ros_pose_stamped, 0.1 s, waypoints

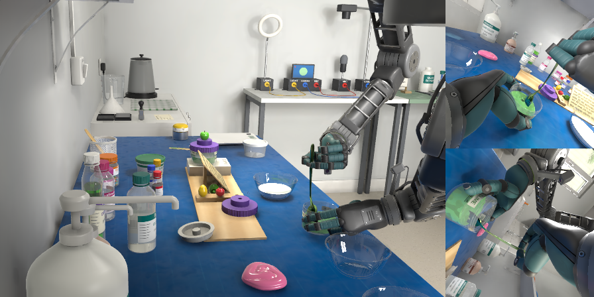R 249 -41 152, 92 39 -4, -38 92 7, 0, tips 18 39 105, 20 50 106, 7 45 63, -10 43 56. L 210 -32 25, 49 -74 -46, -84 -54 -2, 71, tips 15 -6 124, 24 -91 125, 6 -92 125, -10 -43 56. Base. Camera 584 889 433, -15 -96 -25, -99 14 3
right_pose: {position: {x: 0.2494, y: -0.0408, z: 0.1522}, orientation: {x: -0.117, y: 0.712, z: 0.162, w: 0.673}}
right_gripper: {position: 0.0000}
right_thumb: {thumb_x: 0.0180, thumb_y: 0.0393, thumb_z: 0.1051}
right_index: {index_x: 0.0196, index_y: 0.0498, index_z: 0.1063}
right_middle: {middle_x: 0.0065, middle_y: 0.0454, middle_z: 0.0629}
right_ring: {ring_x: -0.0100, ring_y: 0.0432, ring_z: 0.0561}
left_pose: {position: {x: 0.2096, y: -0.0316, z: 0.0251}, orientation: {x: 0.746, y: -0.413, z: 0.462, w: 0.243}}
left_gripper: {position: 0.0705}
left_thumb: {thumb_x: 0.0151, thumb_y: -0.0059, thumb_z: 0.1245}
left_index: {index_x: 0.0239, index_y: -0.0914, index_z: 0.1254}
left_middle: {middle_x: 0.0064, middle_y: -0.0915, middle_z: 0.1251}
left_ring: {ring_x: -0.0098, ring_y: -0.0432, ring_z: 0.0559}
base: {forward: 0.0000, left: 0.0000, turn_left: 0.000}

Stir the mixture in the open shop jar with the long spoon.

right_pose: {position: {x: 0.2254, y: -0.0322, z: 0.1522}, orientation: {x: -0.116, y: 0.711, z: 0.157, w: 0.676}}
right_thumb: {thumb_x: 0.0213, thumb_y: 0.0544, thumb_z: 0.0961}
right_index: {index_x: 0.0226, index_y: 0.0369, index_z: 0.0973}
right_ring: {ring_x: -0.0099, ring_y: 0.0427, ring_z: 0.0562}
left_pose: {position: {x: 0.2088, y: -0.0309, z: 0.0257}, orientation: {x: 0.746, y: -0.414, z: 0.462, w: 0.243}}
left_gripper: {position: 0.0558}
left_thumb: {thumb_x: 0.0170, thumb_y: -0.0399, thumb_z: 0.1194}
left_index: {index_x: 0.0228, index_y: -0.0736, index_z: 0.1254}
left_middle: {middle_x: 0.0055, middle_y: -0.0758, middle_z: 0.1233}
left_ring: {ring_x: -0.0098, ring_y: -0.0433, ring_z: 0.0559}
base: {forward: 0.0000, left: 0.0001, turn_left: 0.000}
